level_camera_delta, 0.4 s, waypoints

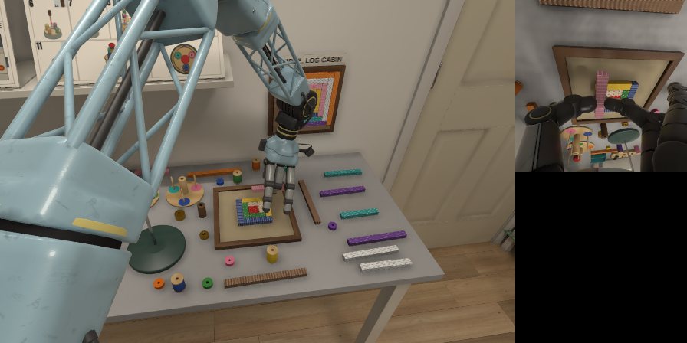R 38 611 680, -24 96 -15, 15 -12 -98, 10, tips 0 -19 158, 30 114 165, 0 15 160, -30 114 165. Camera 679, 0 63 78, 100 -1 0

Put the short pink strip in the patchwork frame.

R447524513499500501497t500501499i500499500m500498499r500500500
